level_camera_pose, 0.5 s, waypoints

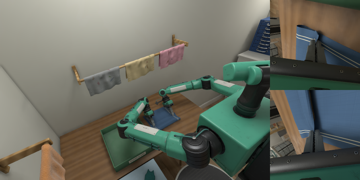R 214 925 829, 30 75 -59, -35 66 66, 2. L 36 929 732, 31 75 -59, -34 67 66, 2. Base. Camera 1730, -8 60 80, 99 13 0
R554731457530575441465566566002 L509732433531575441466567566002 B500500500

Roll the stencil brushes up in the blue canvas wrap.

R554731457530575441465566566017 L509732433531575441466567566012
